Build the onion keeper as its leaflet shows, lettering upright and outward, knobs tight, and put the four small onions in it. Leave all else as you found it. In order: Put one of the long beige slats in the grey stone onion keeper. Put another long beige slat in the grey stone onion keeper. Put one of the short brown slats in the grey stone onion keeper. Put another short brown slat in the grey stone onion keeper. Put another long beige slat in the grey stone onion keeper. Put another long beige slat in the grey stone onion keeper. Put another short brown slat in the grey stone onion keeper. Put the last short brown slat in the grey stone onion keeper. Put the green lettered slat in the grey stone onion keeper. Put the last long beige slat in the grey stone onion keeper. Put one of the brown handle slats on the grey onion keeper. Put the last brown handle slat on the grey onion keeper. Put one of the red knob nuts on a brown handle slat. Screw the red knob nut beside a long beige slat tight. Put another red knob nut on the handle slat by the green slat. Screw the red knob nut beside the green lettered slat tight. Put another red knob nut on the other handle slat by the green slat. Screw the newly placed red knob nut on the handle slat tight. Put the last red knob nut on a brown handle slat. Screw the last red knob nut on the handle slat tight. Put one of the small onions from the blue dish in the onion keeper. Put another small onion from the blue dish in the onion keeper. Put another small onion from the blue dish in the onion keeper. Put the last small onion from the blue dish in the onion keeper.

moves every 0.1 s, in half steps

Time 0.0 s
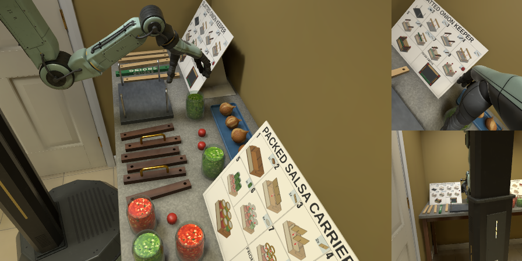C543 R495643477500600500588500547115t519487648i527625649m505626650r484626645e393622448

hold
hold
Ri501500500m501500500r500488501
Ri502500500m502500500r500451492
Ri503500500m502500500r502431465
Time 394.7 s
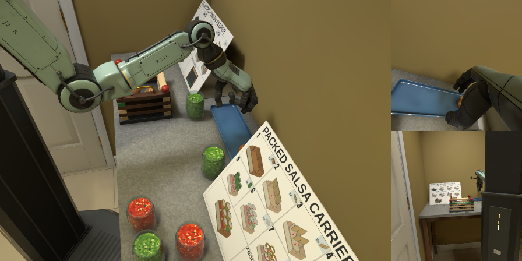C543 R534643430496600501597504477062t519516649i531597650m508597650r487549580e430603396

R547542411497558495500
R539544414498556497500
R533544423498552497500
R521536448498536497500
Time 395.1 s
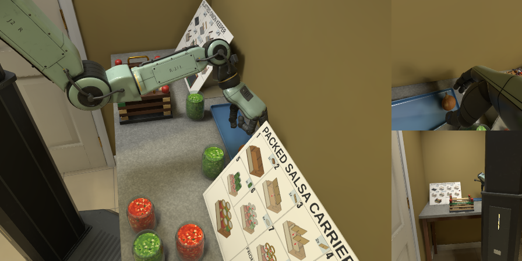C543 R544652411499600501579502439062t519516649i531597650m508597650r487549580e437600395

R510526472498518497500
R502514489497508499500
hold
hold
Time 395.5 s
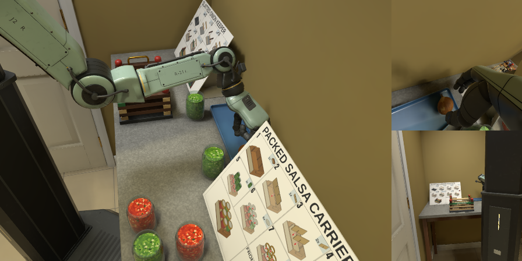C543 R545656407499600500573501432062t519516649i531597650m508597650r487549580e439599395

R500502500
R500506500
R500522500
R500540500499500498500
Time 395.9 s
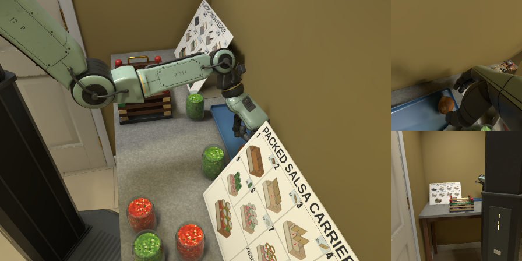C543 R545658407499600500573501432062t519516649i531597650m508597650r487549580e439599395

R501550502
R501552502
R500544500
R500530500
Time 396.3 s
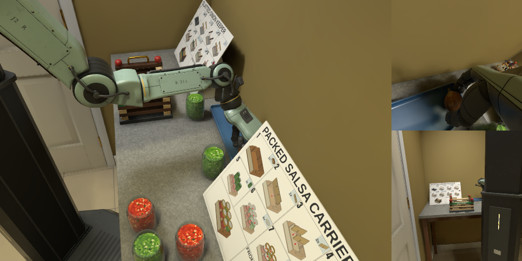C543 R545669407500600500573500432062t519516649i531597650m508597650r487549580e440599396

R500514500
R500504500
hold
Rt500503500i500498500m500498500
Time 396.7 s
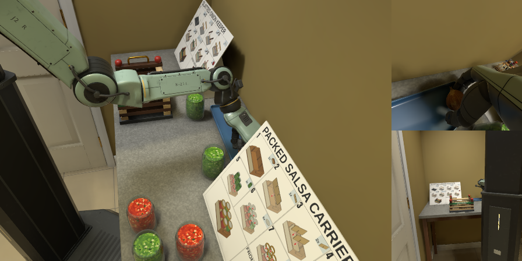C543 R545671408500600500573500432062t519516649i531597650m509597650r487549580e440598396

Rt500506500i500495500m500494500
Rt500509500i500492500m500491500
Rt500510500m500494500
Rt500504500i500494500m500494500
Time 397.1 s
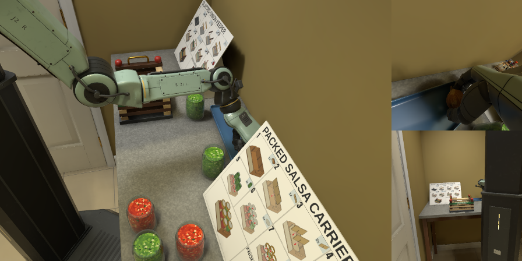C543 R545671407500600500573500432047t519524649i531589650m509589650r487549580e440599396

Rt500500499i500498499m500498499
Rt501506499i500496499m499495498r500500498
Rt501514498i499495499m499494498r500500496
Rt501516497i499494499m500493498
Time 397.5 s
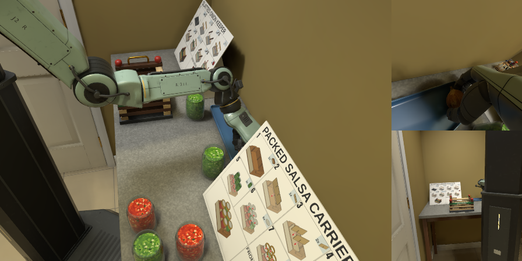C543 R545671407500600500573500432045t520524649i531587650m508588650r487549577e440599396

Rt501516497i499492499m500492498r500500497
Rm500491498r500500497
Rr500500497
Rt500515497r500501497
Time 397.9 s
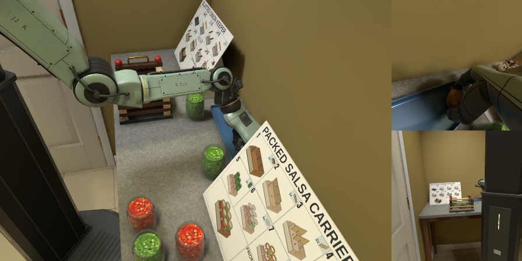C543 R545671408500600500573500432044t520525649i531587650m508588650r487549573e440598396

R499496498r500501497
R500484500
R498468504r500501497
R488452518502498499500
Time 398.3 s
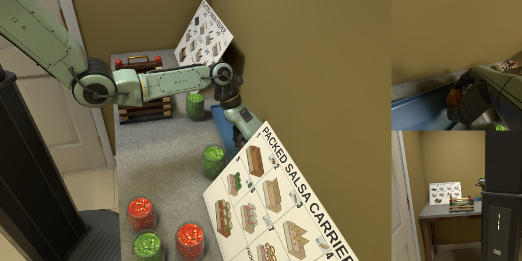C543 R545666408500600500573500432044t519525648i531587650m508588650r486550569e440599396

R474442537503494501500
R459448558501490502500r500501499
R449456575501488502500
R441462582503486501500
